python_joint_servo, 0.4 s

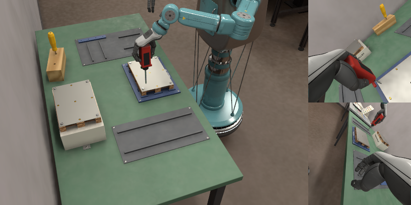R joints 86 73 -78 133 87 -56 2, 391 -199 124, 0 0 -100, 52 85 0, 26, tips 15 26 124, 24 67 126, 6 67 125. L joints 109 55 -91 84 78 -66 31, 619 347 212, 0 -1 -100, -100 1 0, 36, tips 15 -21 124, 24 -72 125, 6 -71 125. Torso joints 292. Base. Camera 953 1384 1016, -24 -67 -70, -94 34 0
right.servo_j([1.501, 1.274, -1.369, 2.322, 1.510, -0.970, 0.027])
right.gripper.move(0.026)
right.move_thumb(0.015, 0.026, 0.124)
right.move_index(0.024, 0.067, 0.126)
right.move_middle(0.006, 0.067, 0.125)
left.servo_j([1.901, 0.969, -1.589, 1.463, 1.362, -1.150, 0.539])
left.gripper.move(0.036)
left.move_thumb(0.015, -0.021, 0.124)
left.move_index(0.024, -0.072, 0.125)
left.move_middle(0.006, -0.071, 0.125)
torso.move(0.292)
base.move(0.000, 0.000, 0.000)

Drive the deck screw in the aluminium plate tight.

right.servo_j([1.500, 1.274, -1.369, 2.321, 1.510, -0.969, 0.026])
right.gripper.move(0.027)
right.move_index(0.024, 0.068, 0.126)
right.move_middle(0.006, 0.068, 0.125)
left.servo_j([1.890, 0.949, -1.586, 1.416, 1.365, -1.138, 0.513])
left.gripper.move(0.020)
left.move_thumb(0.020, -0.057, 0.111)
left.move_index(0.023, -0.054, 0.120)
left.move_middle(0.005, -0.054, 0.118)
